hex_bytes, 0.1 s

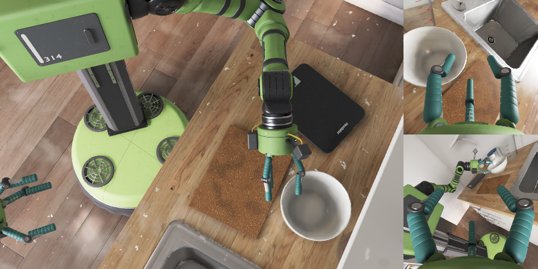R -286 750 156, 95 7 32, 31 13 -94, 102. L 169 879 196, 7 56 -83, -67 -59 -46, 70. Camera 996, 0 94 35, 100 0 0

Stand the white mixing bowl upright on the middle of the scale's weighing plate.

8008008008008008000007D57B588280680880E7DA
